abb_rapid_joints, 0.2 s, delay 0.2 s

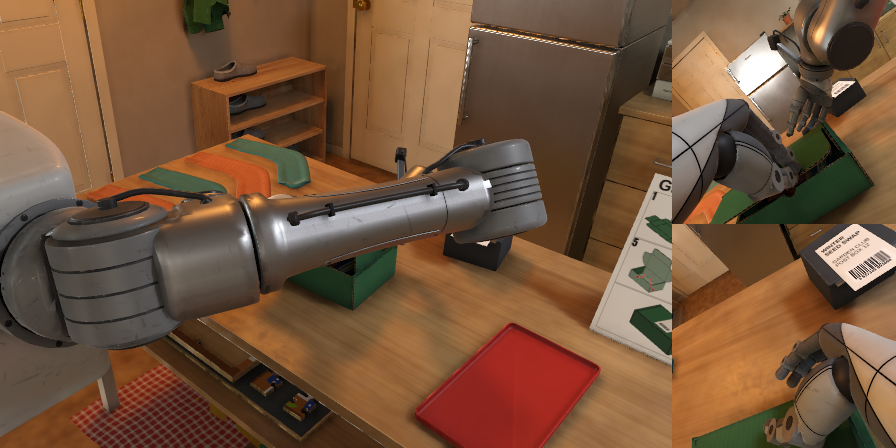R joints 85 46 -107 93 60 -16 141, 742 -25 99, -6 85 -52, 80 -27 -54, 46, tips 14 20 134, 25 82 135, 6 82 135, -11 82 131. L joints 30 4 -60 119 -34 -105 59, 532 -32 142, 45 4 -89, -89 -6 -45, 0, tips 18 -47 134, 25 -56 136, 6 -56 135, -11 -56 131. Torso joints 739. Base. Camera -106 -634 700, 67 55 -50, 65 -76 3
T_ROB_R: MoveAbsJ [84.7,45.6,-107.1,92.8,59.6,-15.6,140.5], vmax, fine, tool0;
T_ROB_R: g_MoveTo 45.6;
T_ROB_R: Set_thumb [13.6,20.0,134.0];
T_ROB_R: Set_index [25.0,81.7,135.5];
T_ROB_R: Set_middle [6.3,81.9,135.4];
T_ROB_R: Set_ring [-10.8,82.0,130.8];
T_ROB_L: MoveAbsJ [30.3,4.0,-59.7,119.3,-34.1,-104.6,58.6], vmax, fine, tool0;
T_ROB_L: g_MoveTo 0.0;
T_ROB_L: Set_thumb [17.9,-46.7,133.9];
T_ROB_L: Set_index [25.3,-55.9,135.9];
T_ROB_L: Set_middle [6.4,-56.1,134.8];
T_ROB_L: Set_ring [-11.1,-55.5,131.2];
Set_torso [739.3];
Set_base [0.0,0.0,0.0];

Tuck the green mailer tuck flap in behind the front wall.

T_ROB_R: MoveAbsJ [84.9,45.6,-107.2,92.7,59.9,-15.5,140.4], vmax, fine, tool0;
T_ROB_R: g_MoveTo 45.5;
T_ROB_R: Set_thumb [13.1,20.3,134.0];
T_ROB_R: Set_index [24.9,81.2,135.5];
T_ROB_R: Set_middle [6.3,81.8,135.5];
T_ROB_R: Set_ring [-10.8,81.9,130.8];
T_ROB_L: MoveAbsJ [28.4,9.6,-67.6,115.3,-48.7,-95.1,68.3], vmax, fine, tool0;
T_ROB_L: Set_thumb [19.2,-64.0,126.7];
T_ROB_L: Set_index [22.8,-44.5,131.0];
T_ROB_L: Set_middle [6.4,-52.1,132.8];
T_ROB_L: Set_ring [-11.1,-55.8,131.2];
Set_torso [738.5];
